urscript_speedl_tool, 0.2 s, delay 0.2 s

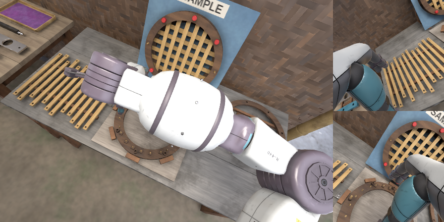R -57 496 327, 0 100 0, 37 0 93, 119, tips 21 -14 152, 30 130 154, 6 130 155. L -512 430 332, 0 100 -1, -39 -1 -92, 119, tips 21 14 152, 30 -130 154, 6 -130 154. Base. Camera 729, 12 87 47, 99 -13 0

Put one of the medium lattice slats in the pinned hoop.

speedl(in_tool([0.000, 0.000, 0.000, 0.00, 0.00, 0.00]), a=5) # right
rq_move(0) # right
set_thumb([0.000, 0.000, 0.000]) # right
set_index([0.000, 0.000, 0.000]) # right
set_middle([0.000, 0.000, 0.000]) # right
speedl(in_tool([0.020, -0.019, 0.024, -0.03, 0.02, 0.18]), a=5) # left
rq_move(0) # left
set_thumb([0.000, 0.000, 0.000]) # left
set_index([0.000, 0.000, 0.000]) # left
set_middle([0.000, 0.000, 0.000]) # left
set_base([0.000, 0.000, 0.00])
